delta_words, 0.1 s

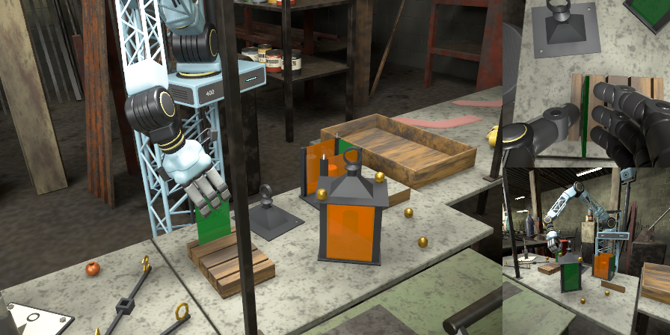R -134 545 991, 35 92 20, 51 0 -86, 13, tips 0 -20 176, 30 17 178, 0 17 178, -30 17 178. Base. Camera 1486, -3 42 90, 100 6 0

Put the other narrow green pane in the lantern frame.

R down 1 tipnear 1 close 8t500504500i500495500m500495500r500495500 B500500500
